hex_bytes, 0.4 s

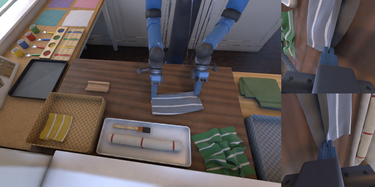R 31 690 374, -7 76 -64, 7 -64 -77, 2. L 272 691 385, -7 76 -64, -7 64 77, 2. Base. Camera 1540, -6 87 49, 100 6 0

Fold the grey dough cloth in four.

7F27BE77481F80E800C0980D840772800800800BB9800800800
